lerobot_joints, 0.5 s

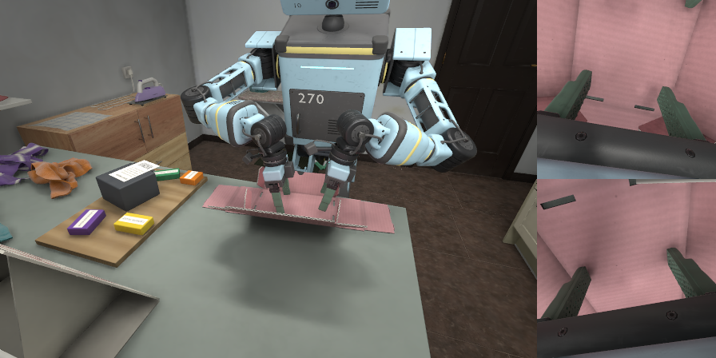R joints 94 26 -85 95 79 -78 154, 480 -50 866, -2 21 -98, -100 -8 0, 90. L joints 75 25 -58 104 63 -96 -21, 471 64 891, 4 -24 -97, -100 -8 -2, 78. Torso joints 444. Base. Camera 1114 113 1305, -83 -27 -49, -31 95 -1
{"right_j1.pos": 93.9, "right_j2.pos": 25.6, "right_j3.pos": -84.6, "right_j4.pos": 95.5, "right_j5.pos": 78.6, "right_j6.pos": -78.3, "right_j7.pos": 153.8, "right_grip.pos": 82, "left_j1.pos": 75.2, "left_j2.pos": 24.7, "left_j3.pos": -58.0, "left_j4.pos": 103.7, "left_j5.pos": 63.3, "left_j6.pos": -95.8, "left_j7.pos": -20.5, "left_grip.pos": 71, "t1.pos": 443.7, "forward.pos": 0.0, "left.pos": 0.0, "turn_left.pos": 0.0}

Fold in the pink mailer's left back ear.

{"right_j1.pos": 93.0, "right_j2.pos": 25.3, "right_j3.pos": -85.2, "right_j4.pos": 94.2, "right_j5.pos": 78.2, "right_j6.pos": -77.3, "right_j7.pos": 152.7, "right_grip.pos": 82, "left_j1.pos": 73.1, "left_j2.pos": 23.7, "left_j3.pos": -60.6, "left_j4.pos": 99.8, "left_j5.pos": 60.4, "left_j6.pos": -93.4, "left_j7.pos": -22.6, "left_grip.pos": 81, "t1.pos": 442.5, "forward.pos": -0.1, "left.pos": 0.0, "turn_left.pos": 0.0}
